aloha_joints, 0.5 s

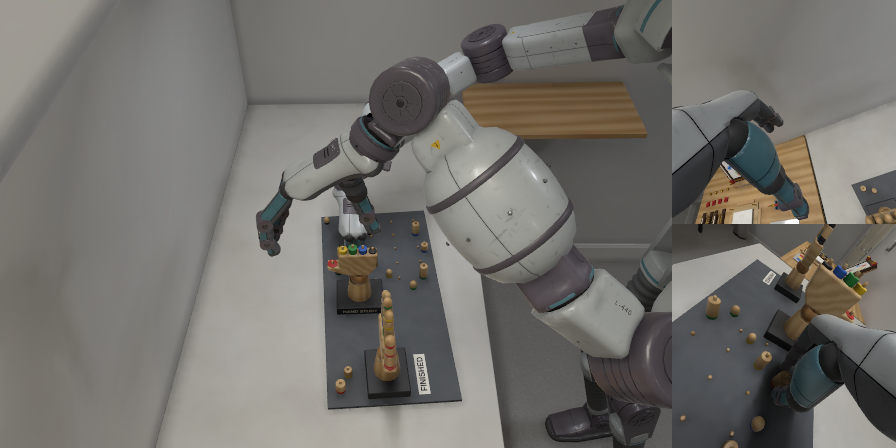R joints 63 46 -70 76 102 -56 -66, 700 -241 42, 1 0 -100, 18 98 0, 14, tips 21 34 154, 23 83 155, 8 54 93. L joints 87 33 -42 90 49 -101 35, 804 204 570, 0 0 -100, -100 0 0, 119, tips 22 14 152, 30 -130 154, 6 -130 154. Torso joints 554. Base. Camera 841 861 1215, -6 -72 -69, -99 14 -5
[1.519, 0.580, -0.738, 1.570, 0.853, -1.760, 0.605, 1.00, 0.022, 0.014, 0.152, 0.030, -0.130, 0.154, 0.006, -0.130, 0.154, 1.103, 0.802, -1.226, 1.329, 1.774, -0.978, -1.150, 0.12, 0.021, 0.034, 0.154, 0.023, 0.083, 0.155, 0.008, 0.054, 0.093, 0.554, 0.000, 0.000, 0.000]

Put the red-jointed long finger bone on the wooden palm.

[1.519, 0.580, -0.738, 1.570, 0.853, -1.760, 0.605, 1.00, 0.022, 0.014, 0.152, 0.030, -0.130, 0.154, 0.006, -0.130, 0.154, 1.100, 0.801, -1.226, 1.327, 1.772, -0.975, -1.152, 0.00, 0.021, 0.042, 0.153, 0.024, 0.075, 0.155, 0.008, 0.055, 0.092, 0.554, 0.000, 0.000, 0.000]
